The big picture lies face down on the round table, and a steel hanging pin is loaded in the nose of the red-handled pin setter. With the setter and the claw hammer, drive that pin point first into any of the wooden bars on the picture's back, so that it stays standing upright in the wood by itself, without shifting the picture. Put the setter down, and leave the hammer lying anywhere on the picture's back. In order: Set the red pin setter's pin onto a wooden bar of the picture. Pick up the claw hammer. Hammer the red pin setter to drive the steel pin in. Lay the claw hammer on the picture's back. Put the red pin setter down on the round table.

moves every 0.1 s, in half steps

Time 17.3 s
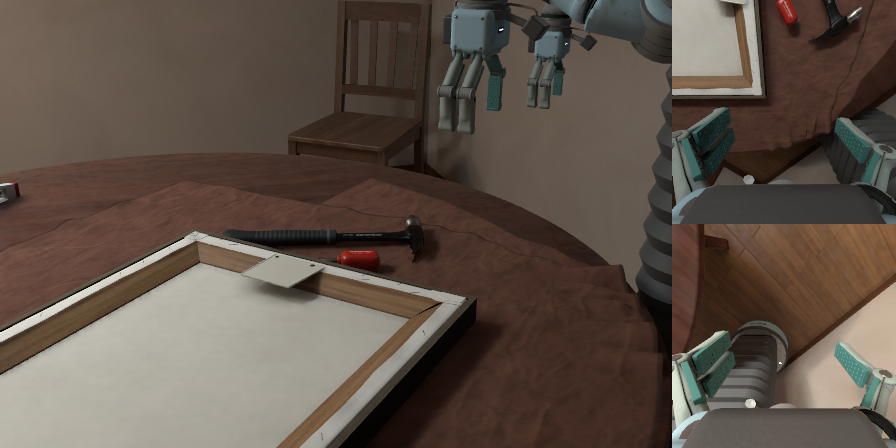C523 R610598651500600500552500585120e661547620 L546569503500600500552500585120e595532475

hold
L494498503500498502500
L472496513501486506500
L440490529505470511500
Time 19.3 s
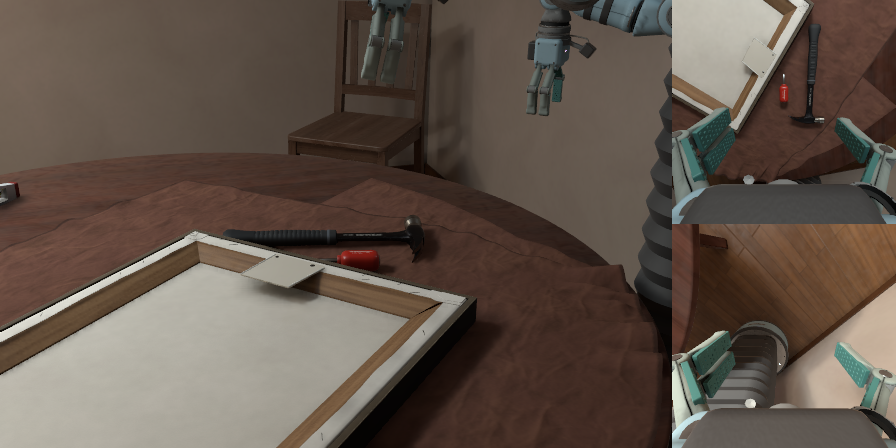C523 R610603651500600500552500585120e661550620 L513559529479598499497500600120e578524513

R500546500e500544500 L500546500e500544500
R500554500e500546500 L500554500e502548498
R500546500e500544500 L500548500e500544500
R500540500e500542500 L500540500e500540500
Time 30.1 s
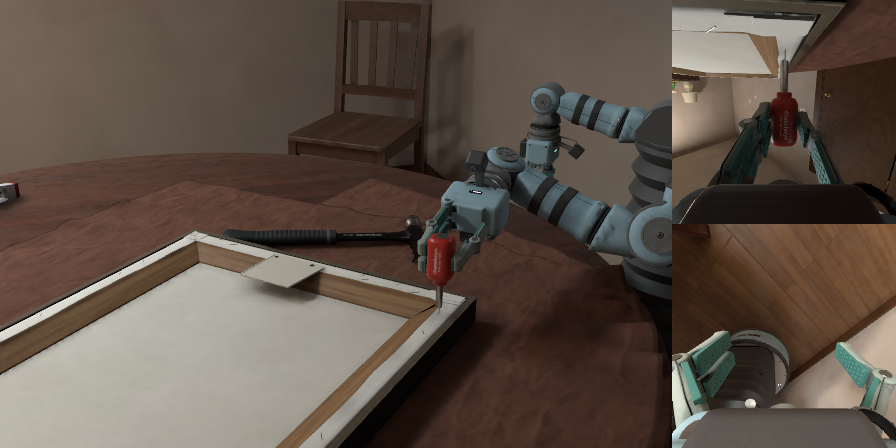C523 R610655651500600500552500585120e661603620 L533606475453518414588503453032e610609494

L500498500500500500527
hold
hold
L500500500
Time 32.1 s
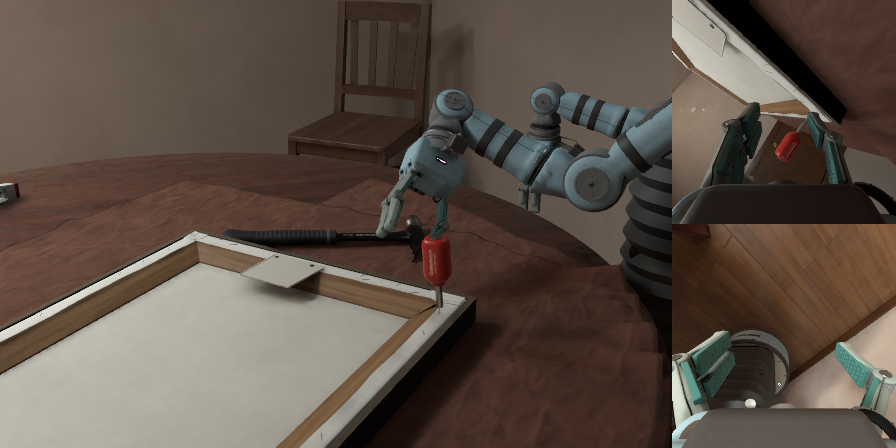C523 R610655652500600500552500585120e661603620 L524611506468558426585553505059e595597522

L473514551550472523500
L475514553548470522500
L477512555548468522500
L478510558548468522500
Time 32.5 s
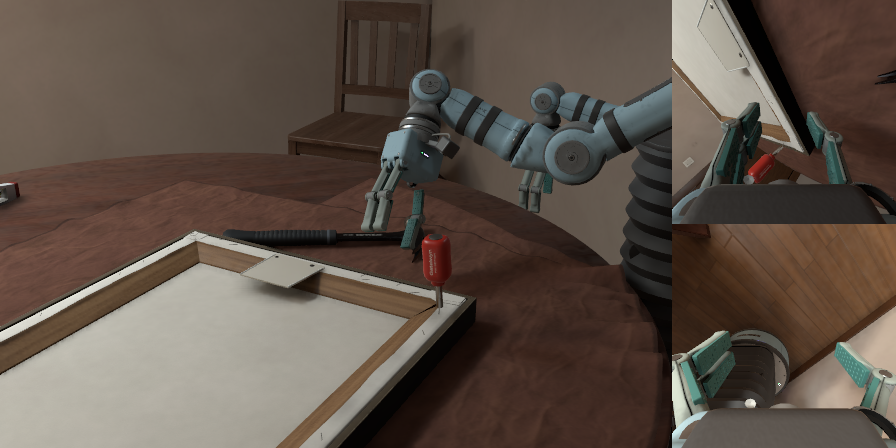C523 R610655652500600500552500585120e661603620 L519614518472576441570558542059e588588526

L480508558548468520500
L484508560548468518500
L488506561546466516500
L490502563546464516500
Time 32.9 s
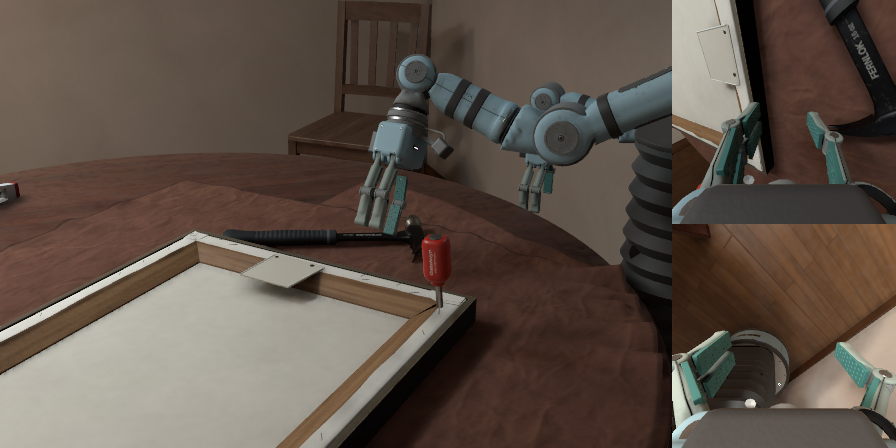C523 R610655651500600500552500585120e661603620 L516616531474589462547546575059e584581528

L490500561547464514500
L494498562547464512500
L496496564547462512500
L498494560541464509500
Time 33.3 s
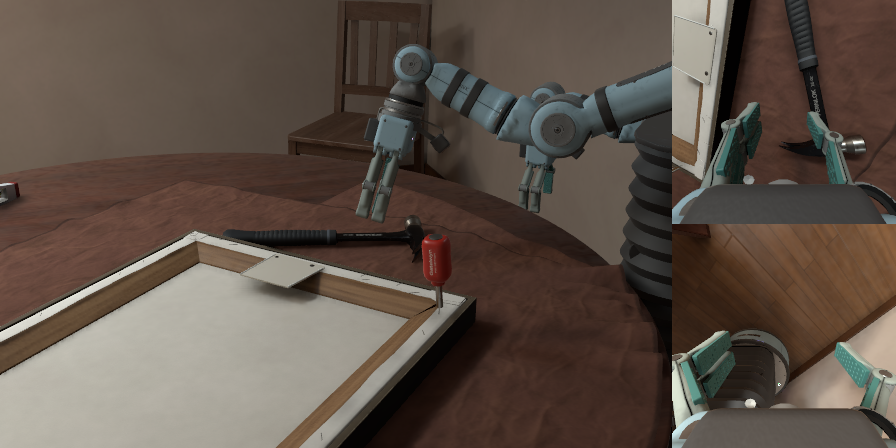C523 R610655651500600500552500585120e661603620 L515615545473595485519521596059e583579529

L499492552537468507500
L500492544531474506500
L500494534524480505500
L501498520514488504500
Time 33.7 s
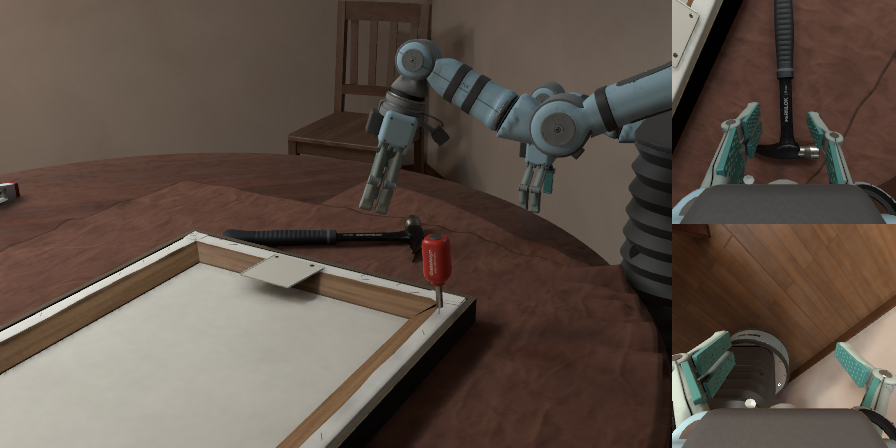C523 R610655652500600500552500585120e661603620 L515613554470596498501502600059e583579530

L501498508508494501500
hold
hold
L500502500500502500488
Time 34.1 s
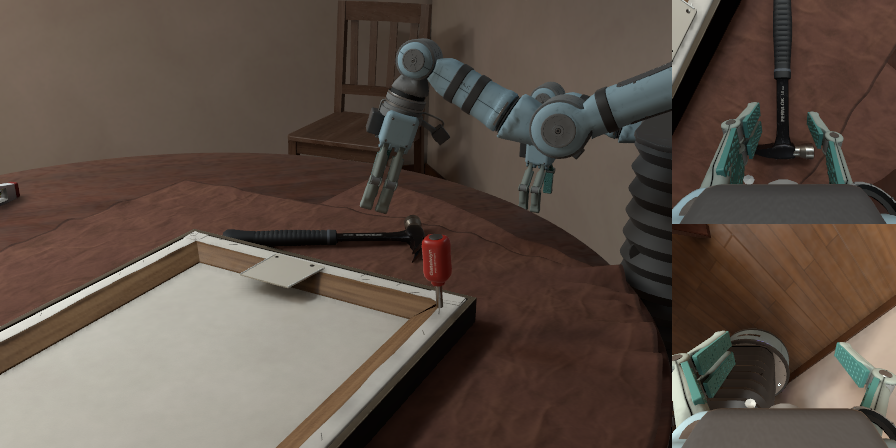C523 R610655652500600500552500585120e661603620 L515613554470596500499500600059e583579530

L498512500
L494522497500500498500
L490532497
L486540498500500498500
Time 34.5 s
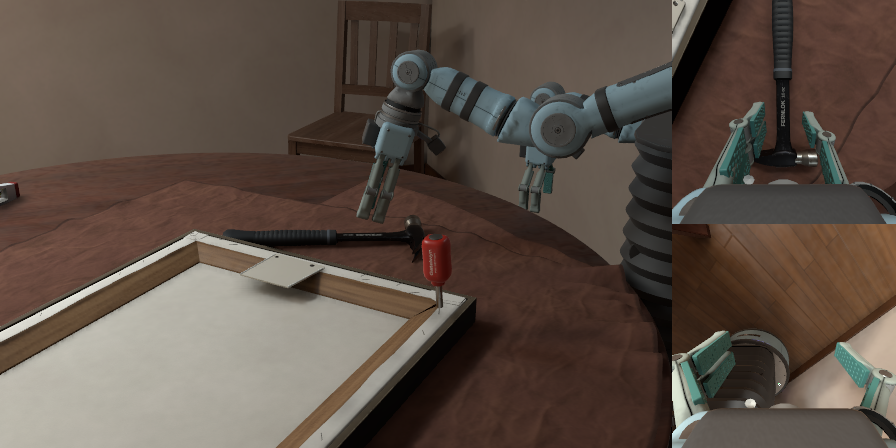C523 R610655652500600500552500585120e661603620 L513619554472596500500500600047e583579529

L486542498
L488540498500502500500
L490534499
L490526499
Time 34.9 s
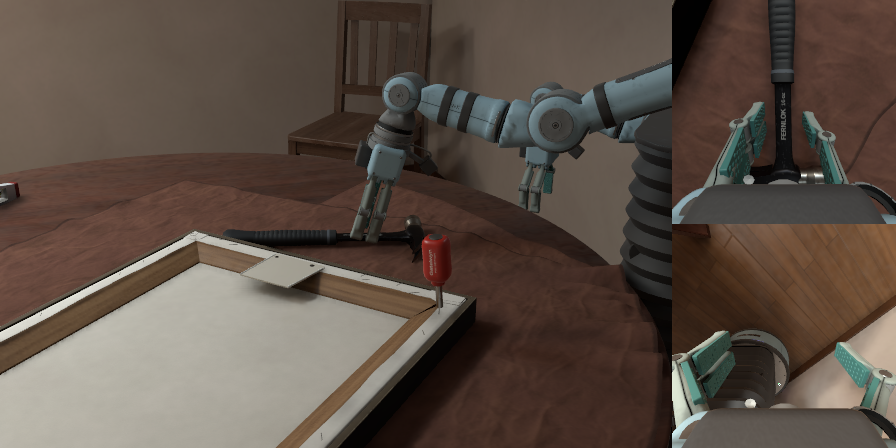C523 R610655652500600500552500585120e661603620 L511627554473596500501500600048e582577530

L492520499
L496512499
L498504500
hold
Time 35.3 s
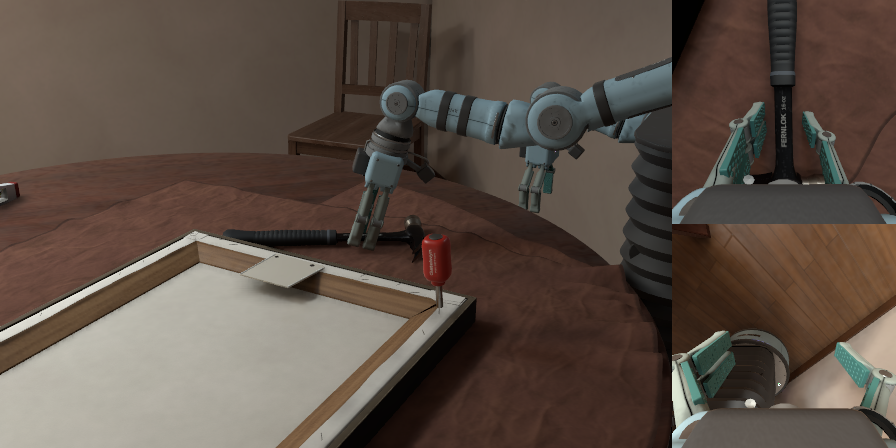C523 R610655652500600500552500585120e661603620 L510630553472596500500500600048e581576530

hold
L500500500500500500460
L500500500500500500460
L500498500500500500460
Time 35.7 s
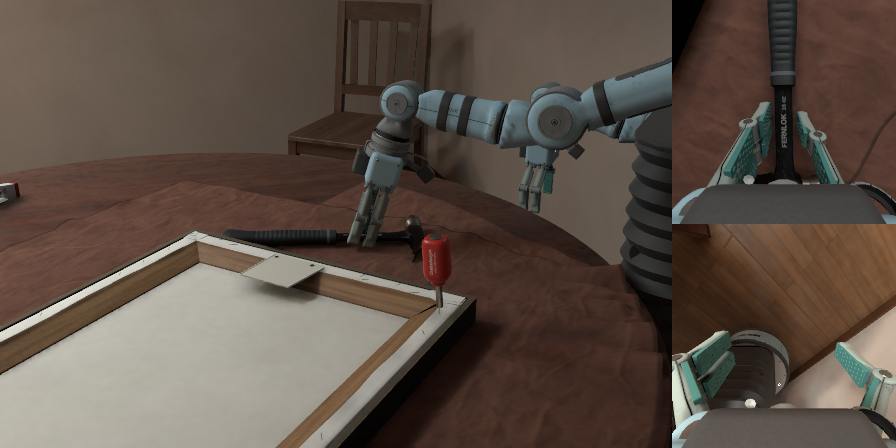C523 R610655652500600500552500585120e661603620 L510630553472596500500500600023e581576530

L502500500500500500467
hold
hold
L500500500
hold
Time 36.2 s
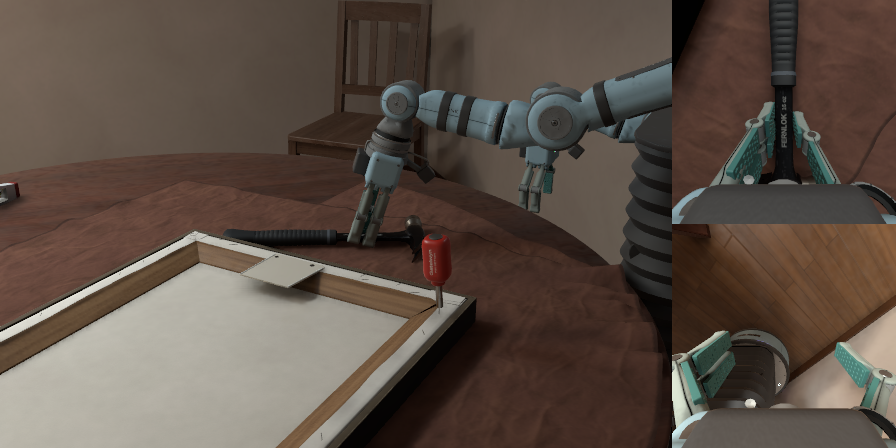C523 R610655652500600500552500585120e661603620 L510630553472596500500500600022e581576530

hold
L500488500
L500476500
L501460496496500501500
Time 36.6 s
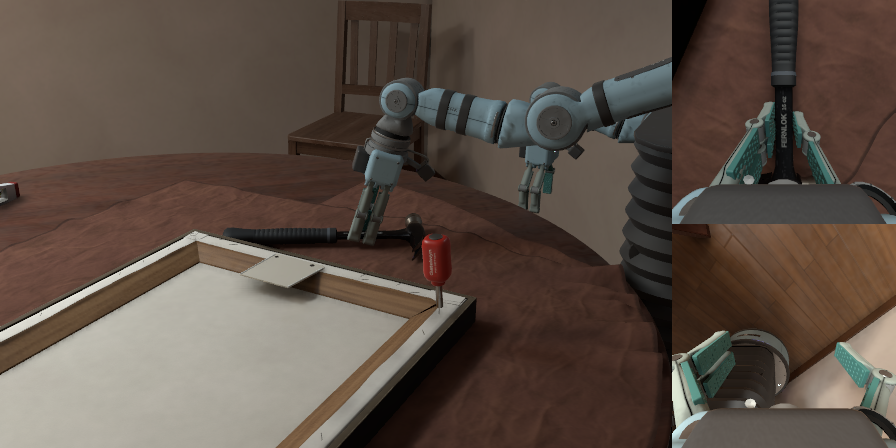C523 R610655652500600500552500585120e661603620 L510628553473596500501500600022e581576530

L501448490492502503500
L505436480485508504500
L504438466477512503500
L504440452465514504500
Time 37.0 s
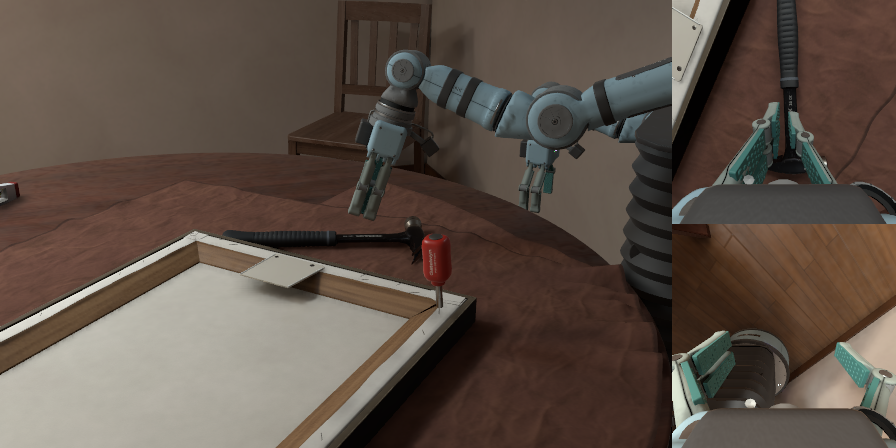C523 R610655652500600500552500585120e661603620 L510616549469595492506510599002e581576530

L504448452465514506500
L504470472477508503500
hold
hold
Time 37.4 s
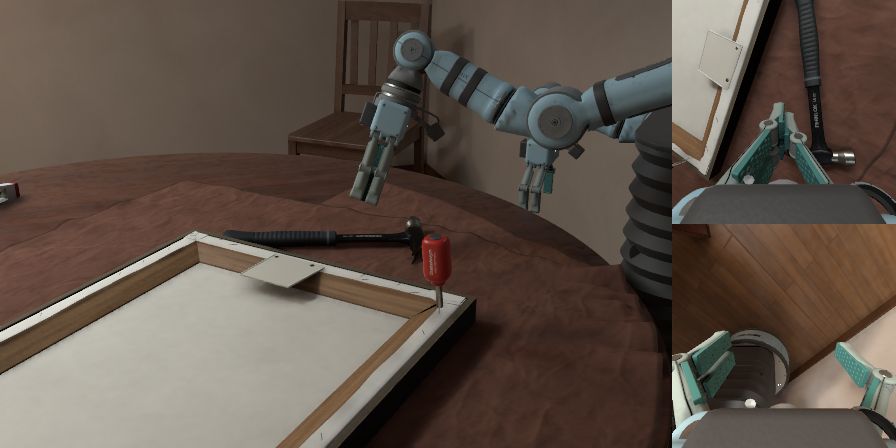C523 R610655652500600500552500585120e661603620 L511609543466592479511526596000e582576531

L500500502500500500540
L503502506506498499540
L506506513510494497540
L508510519517492496540
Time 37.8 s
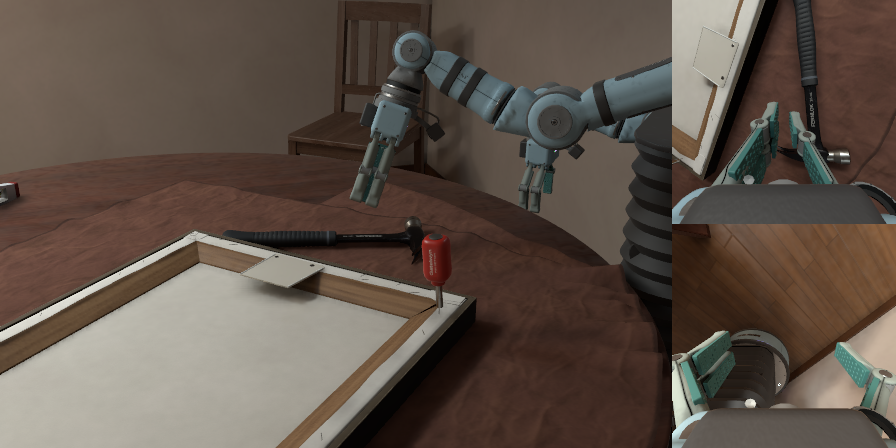C523 R610655651500600500552500585120e661603620 L511609544467593482510522597022e582576531

L509512525521490497525
L511514526523490497500
L513514526523492495500
L509510521519492496500
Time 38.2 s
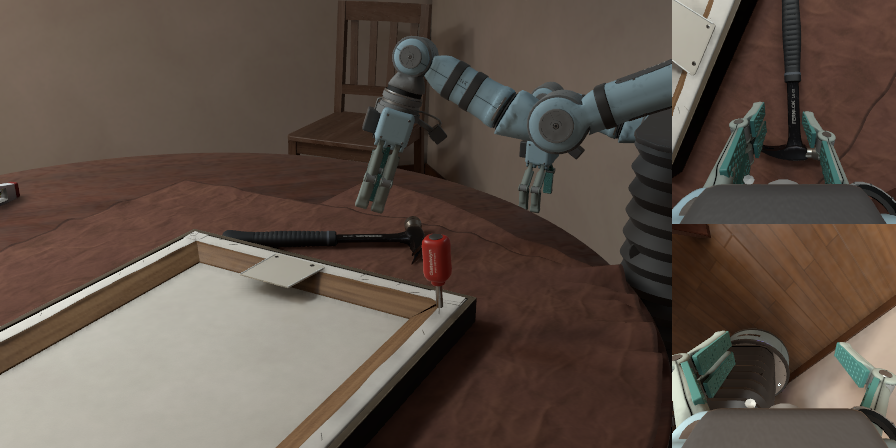C523 R610655652500600500552500585120e661603620 L513612549470595493504509600047e582577529

L506506515514494498500
L505504509508496497500
hold
hold
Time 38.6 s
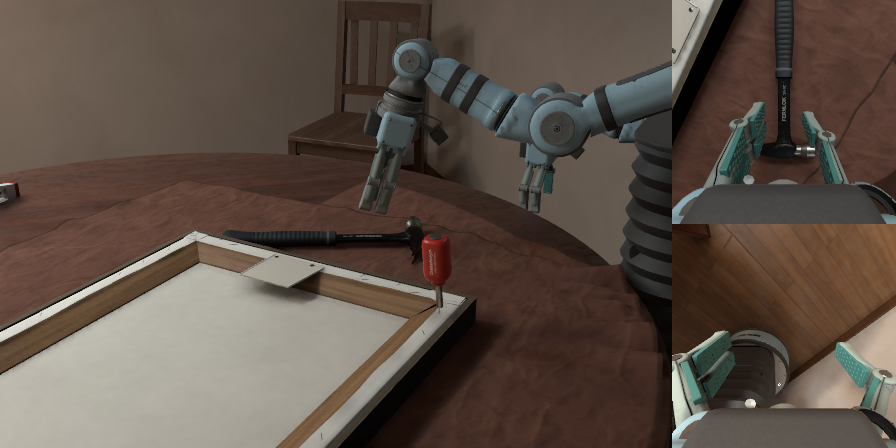C523 R610655652500600500552500585120e661603620 L515613552473596500500500600047e582578529

L496512501
L494524501
L490534501500502502500
L488540500
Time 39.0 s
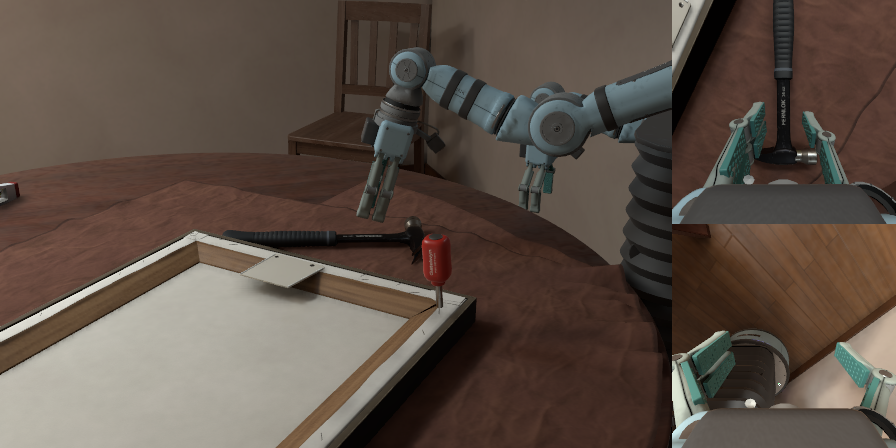C523 R610655652500600500552500585120e661603620 L513618552473596500500500600047e582578529

L488544500
L488542500
L490538499
L492528499
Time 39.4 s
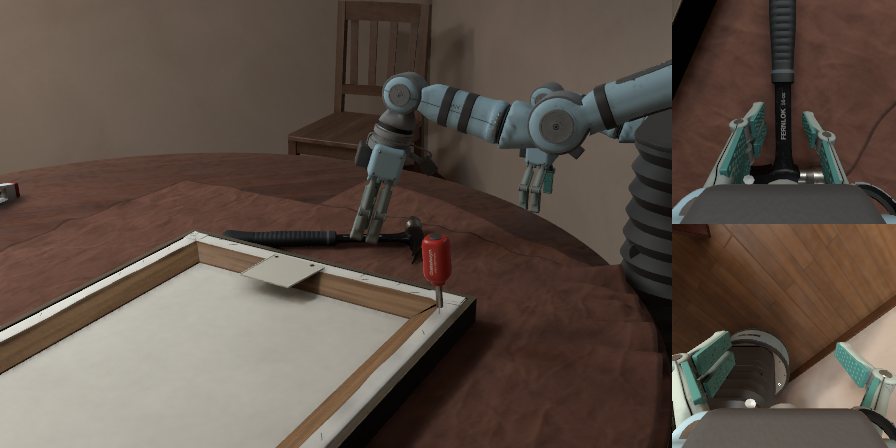C523 R610655652500600500552500585120e661603620 L511627552473596500501500600047e582577529

L494518499
L496512501
hold
L500502500
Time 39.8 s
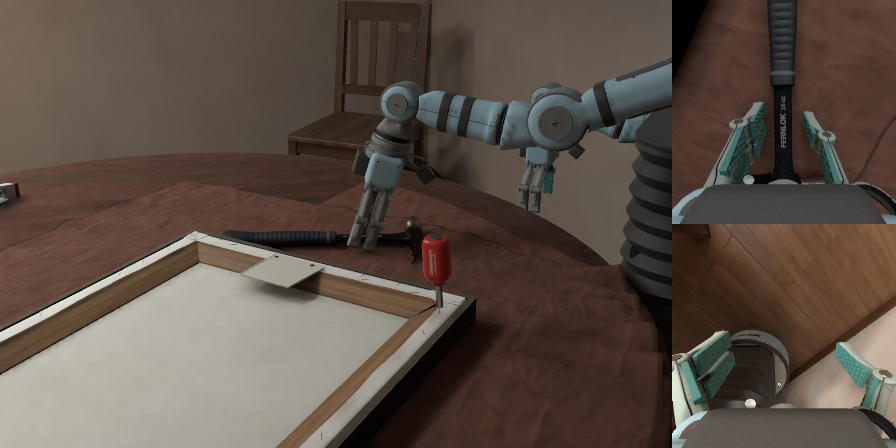C523 R610655652500600500552500585120e661603620 L510630552472596500501500600047e581576529

L498502500500500500460
L500502500500500500460
L500502500502500500460
L500502500502500500460
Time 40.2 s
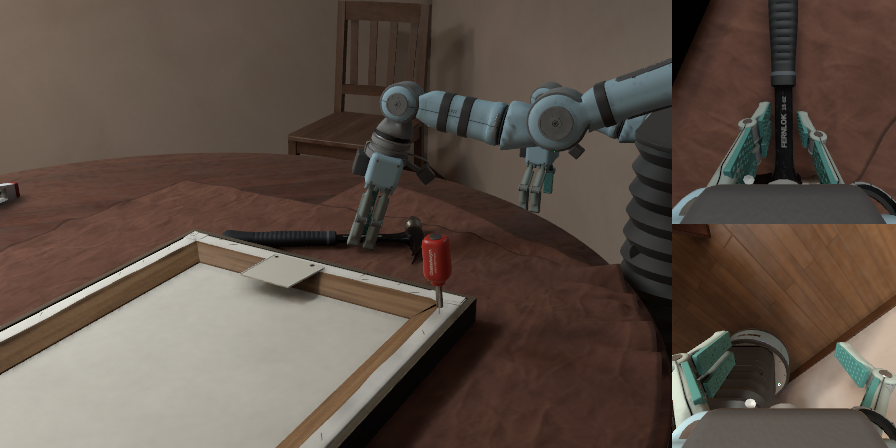C523 R610655651500600500552500585120e661603620 L510630552472596499501501600033e581576529

hold
hold
hold
hold
L500492502
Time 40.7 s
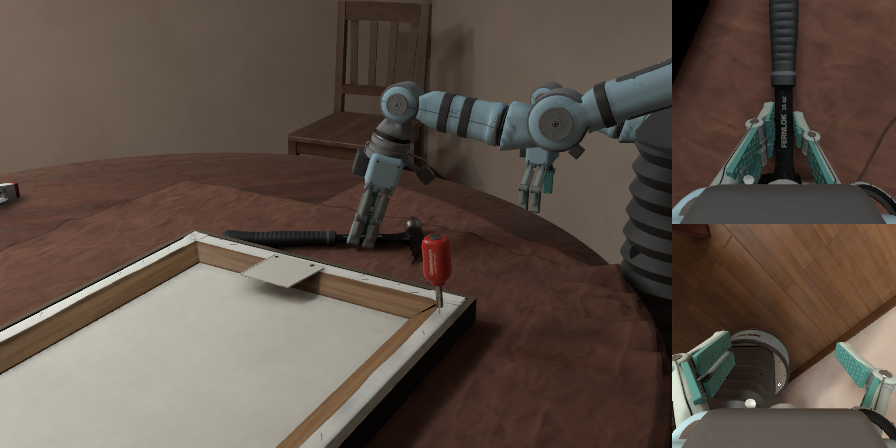C523 R610655651500600500552500585120e661603620 L510630552472596500501500600022e581576529

L500478502
L500462498498502502500
L501448490492504503500
L505434478485506504500
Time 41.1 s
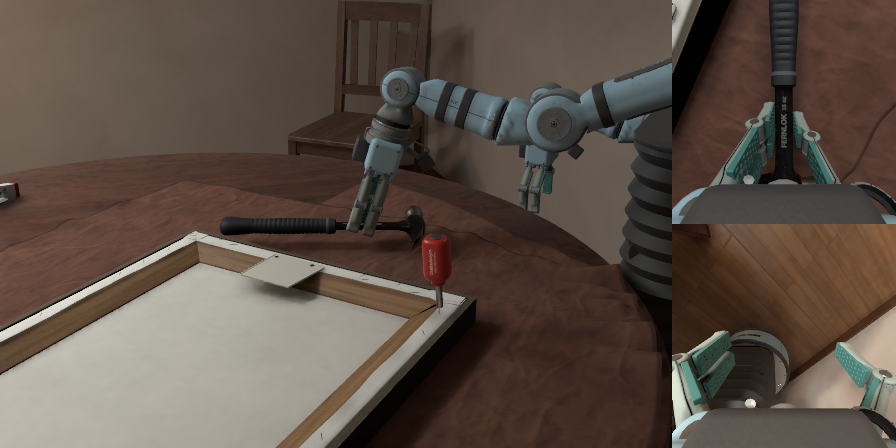C523 R610655652500600500552500585120e661603620 L510622551472596497503504600022e581576529

L506428469477510505500
L506428456467514506500
L505430446459518507500
L506430438454520510500
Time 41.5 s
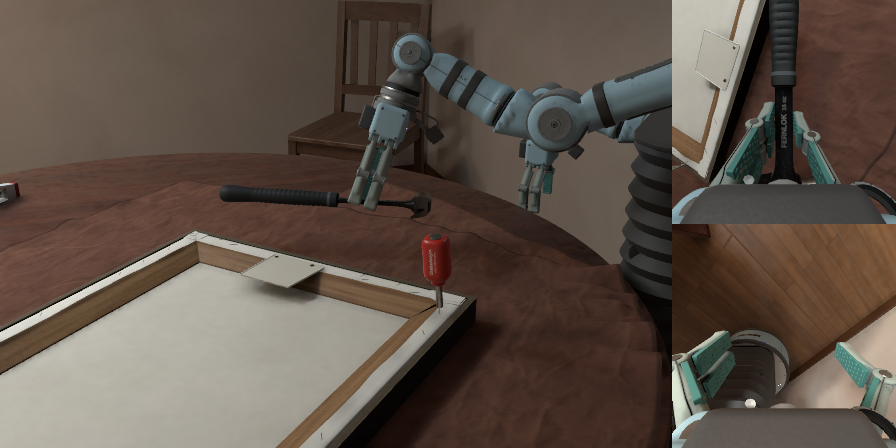C523 R610655652500600500552500585120e661603620 L511608541465591477515530594022e582577530

L507428430450522512500
L507430430448520509500
L509430431448520509500
L509428433448520511500
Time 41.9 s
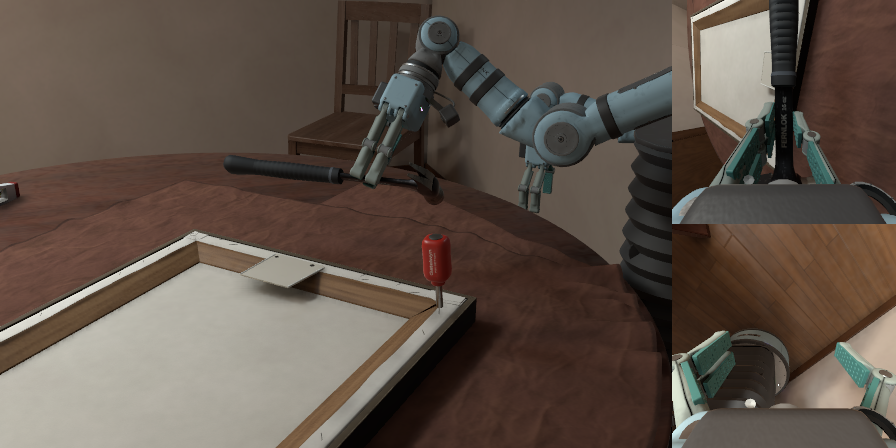C523 R610655651500600500552500585120e661603620 L512594526452575454527563573022e584582529

L507428432448520511500
L507428432448520511500
L509428433450520512500
L509428431450518514500
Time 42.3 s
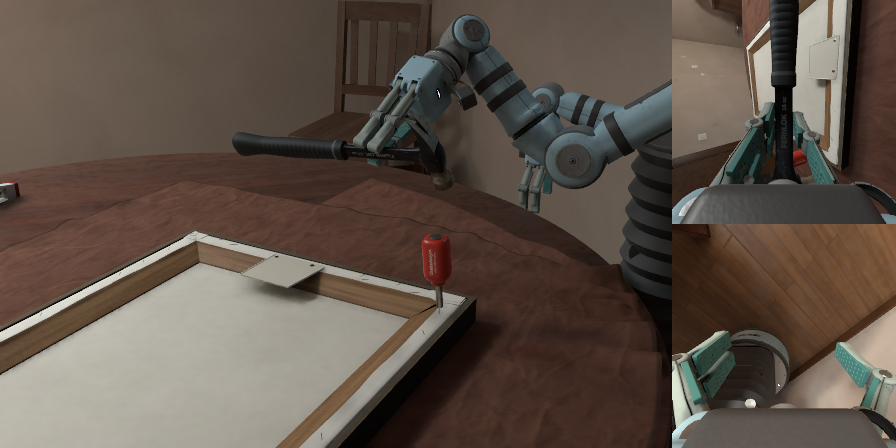C523 R610655652500600500552500585120e661603620 L513579512438551440532586540022e588589524

L509428431448520513500
L509428433448520513500
L506428434450518512500
L508436440454516510500
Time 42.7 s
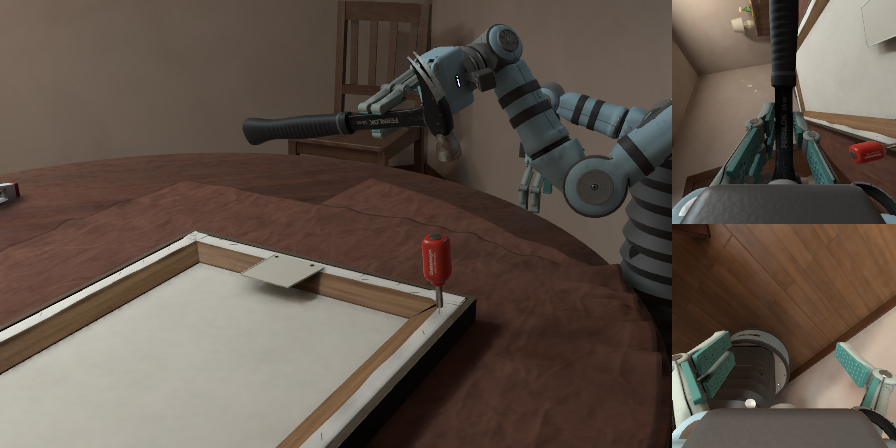C523 R610655651500600500552500585120e661603620 L514565497425523438528596501022e591595510

L508444451460514511500
L507452461468512510500
L506464471479508507500
L504478484487502504500
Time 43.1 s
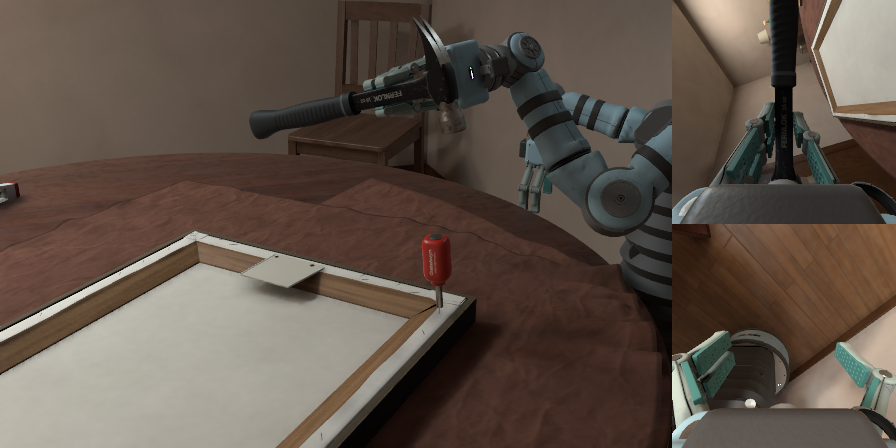C523 R610655651500600500552500585120e661603620 L515557490418506443522595479022e593595493

hold
hold
hold
L504496501498502502500
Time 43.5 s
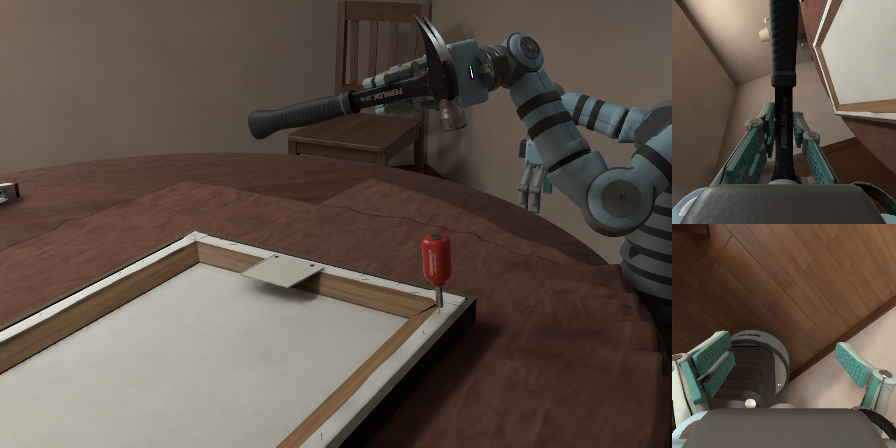C523 R610655652500600500552500585120e661603620 L515557490419506442522595478022e593595492

hold
hold
L504492501
L504546501512502516500
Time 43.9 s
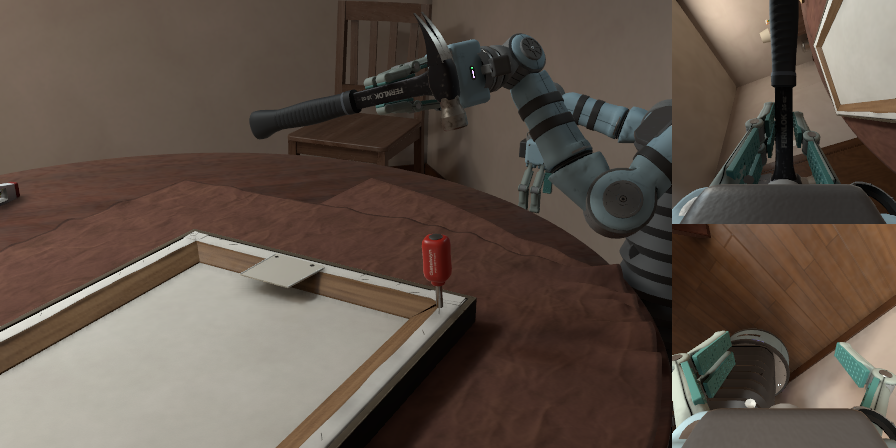C523 R610655651500600500552500585120e661603620 L516557489418504443520596479022e593595492

L502644498533500543500
L504706497541500554500
L504584499514502516500
L502392502477500463500
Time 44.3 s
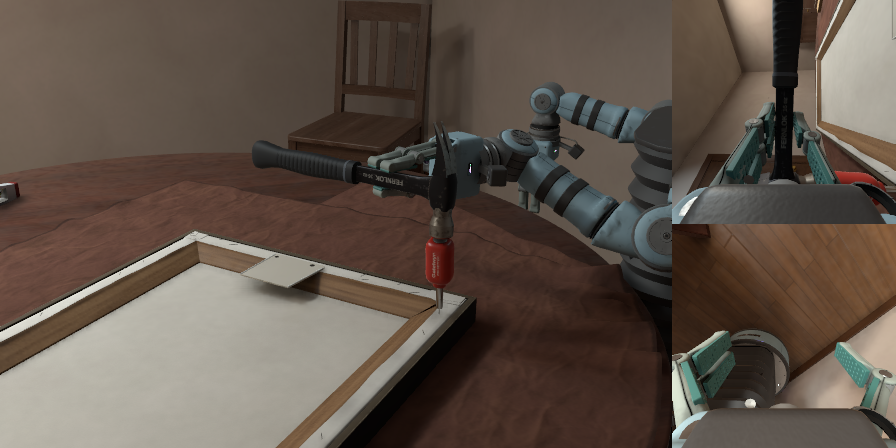C523 R610655651500600500552500585120e661603620 L516581489418497443501600494022e610607489

L501320504470500454500
L503464504492500497500
L502644498528498548500
L502658496527500542500
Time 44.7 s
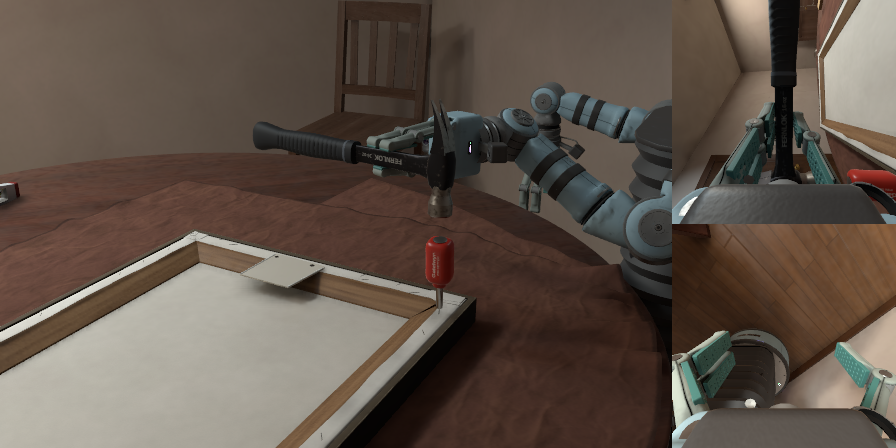C523 R610655652500600500552500585120e661603620 L516583489418493443495600496022e606605489

L502492498497502492500
L502328502470498450500
L503310506466500451500
L505396505481502475500
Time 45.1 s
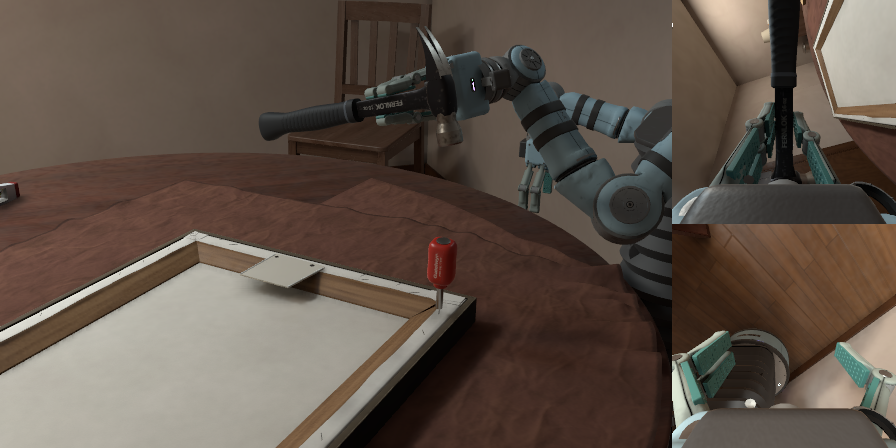C523 R610655652500600500552500585120e661603620 L516558490418506443522595478022e595597490

L502464500
hold
hold
L508498503498500502500
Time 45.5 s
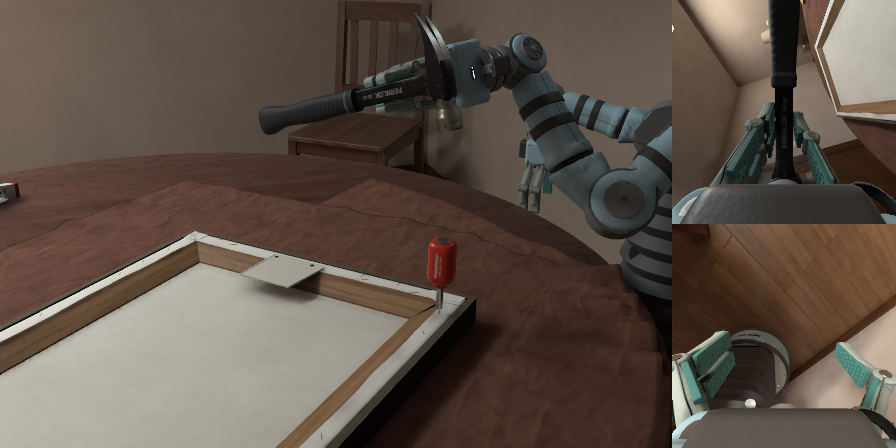C523 R610655651500600500552500585120e661603620 L516557489418505443521595478022e593595491

L514516504501498506500
L510604501523498527500
L504696499544500550500
L504656497532502536500
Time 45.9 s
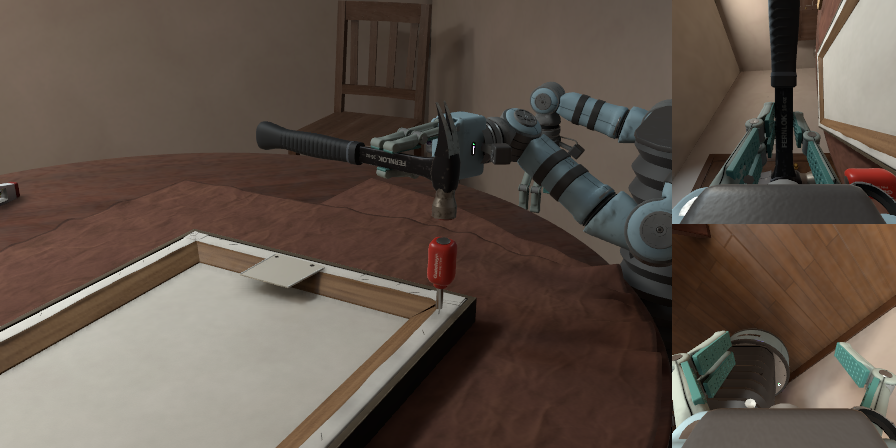C523 R610655651500600500552500585120e661603620 L517583489419495442496600497022e607605489

L502464500490500485500
L501320504464498449500
L503410504484500482500
L504606501523500537500
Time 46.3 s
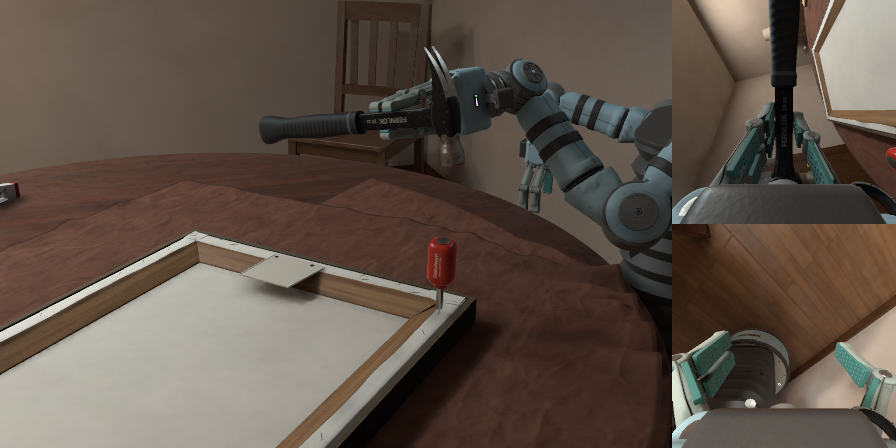C523 R611655652500600500552500585120e661603620 L517569490419500442509599488022e598600490

L503678494536500549500
L501522496502502498500
L500340502466498451500
L503360506476500471500
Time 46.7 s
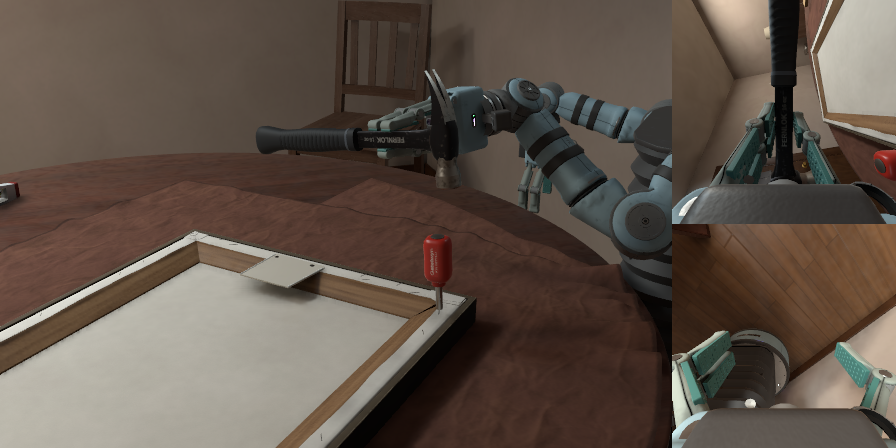C523 R610655651500600500552500585120e661603620 L517565489418504442516597484022e601602489

L506542503510500519500
L502684496539498554500
L502578496514502516500
L500384500474500464500
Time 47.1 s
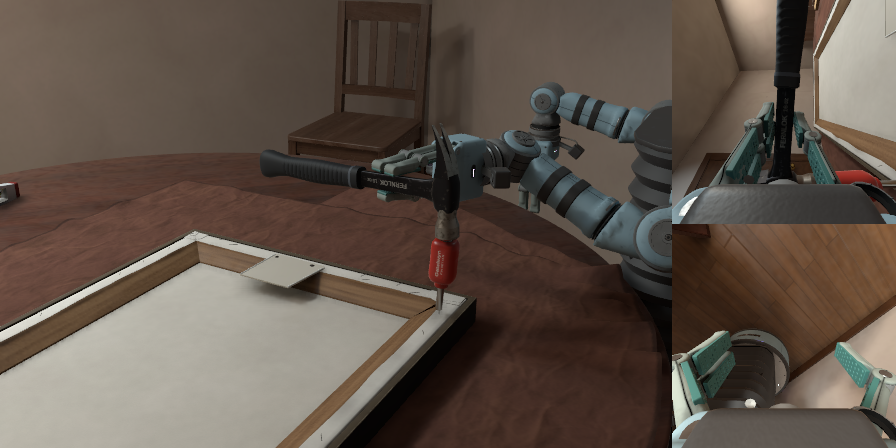C523 R610655651500600500552500585120e661604620 L517581489418497442502600493023e610608489

L499286506462500451500
L505360507472502468500
L506444503
L502492498
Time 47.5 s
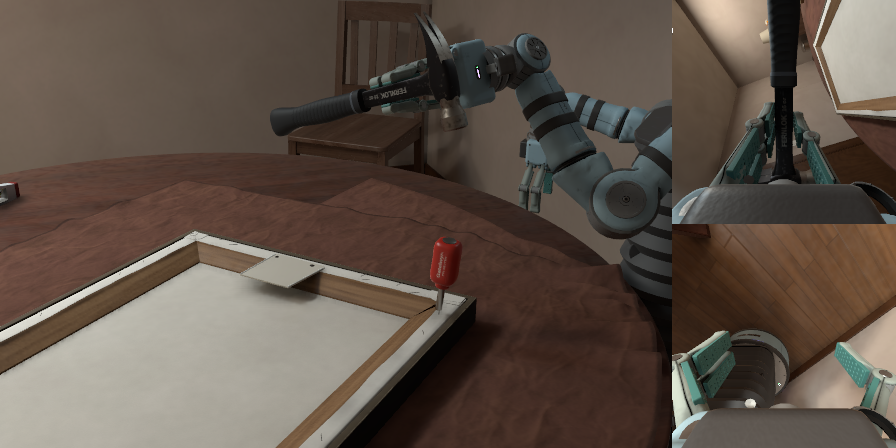C523 R610655652500600500552500585120e661603620 L517557490418505443522595477022e594596491

hold
L504498501
L511498507498500504500
L515530510506500513500
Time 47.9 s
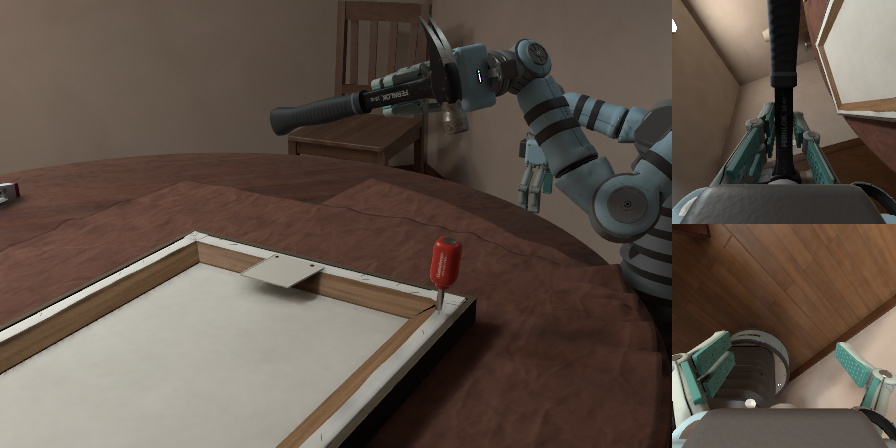C523 R610655651500600500552500585120e661603620 L518558490418502442518596477022e595597491

L510624503530500534500
L504710497548500551500
L504622497525500523500
L504426502481500473500
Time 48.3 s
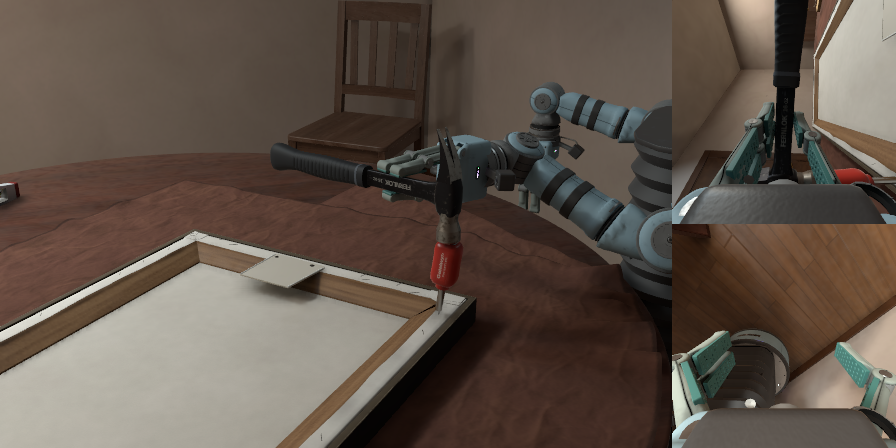C523 R610655651500600500552500585120e661603620 L519583490419496442499600495022e612609490

L501316504463500457500
L503454504491502491500
L502648498535500539500
L503650494534500537500
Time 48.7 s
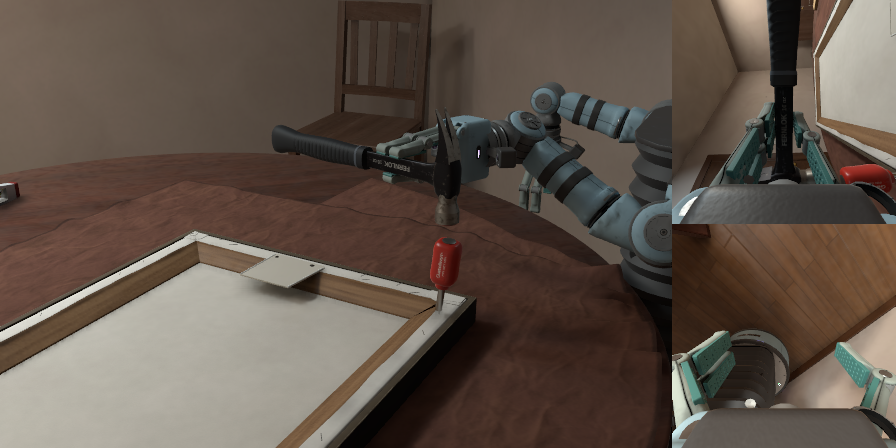C523 R610655652500600500552500585120e661603620 L519585490419495442496600497022e609607490

L502462498489500491500
L499318504464498453500
L503416504486500484500
L506608501528500534500
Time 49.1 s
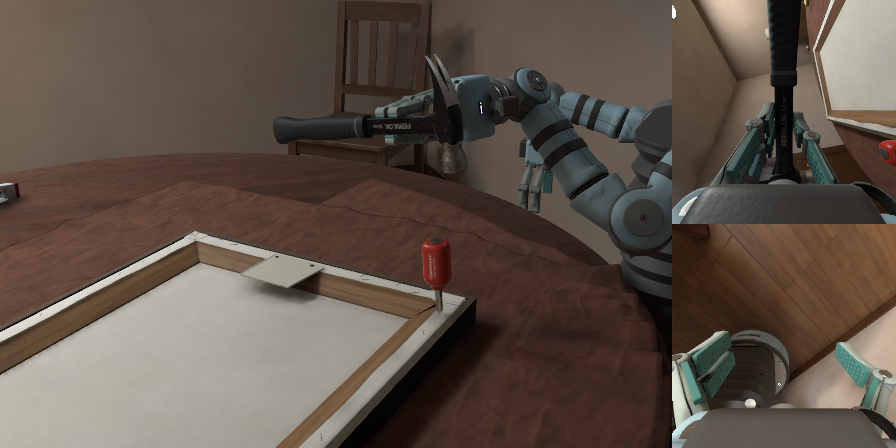C523 R610655652500600500552500585120e661603620 L519571491419500442509599488022e601602490

L502668496537500545500
L500506498500502502500
L500332502464498451500
L501306506462500453500
